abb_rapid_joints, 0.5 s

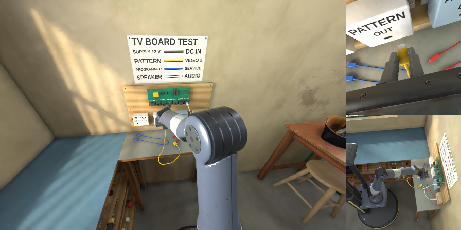R joints -14 27 82 -21 31 29, 645 109 898, 68 -1 -74, -2 -100 0, 20. Torso joints 311. Base. Head -8 32. Camera 30 141 1358, 84 -12 -53, -14 -99 0
MoveAbsJ [-14.4,27.4,82.0,-20.7,30.8,29.4], vmax, fine, tool0;
g_MoveTo 19.6;
Set_torso [310.7];
Set_base [0.0,0.0,0.0];
Set_head [-7.9,32.0];

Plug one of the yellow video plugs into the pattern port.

MoveAbsJ [-16.1,30.6,76.5,-21.2,33.3,30.7], vmax, fine, tool0;
g_MoveTo 0.0;
Set_base [-0.1,0.0,0.0];
